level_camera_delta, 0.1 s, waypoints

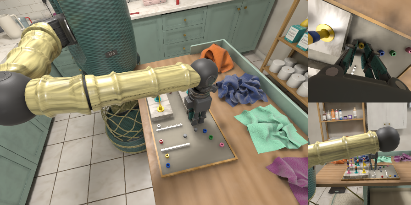R 115 534 371, 0 100 -1, 26 -1 -97, 21. Camera 1383, -8 75 66, 99 11 0

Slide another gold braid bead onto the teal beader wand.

R500500500500500500479
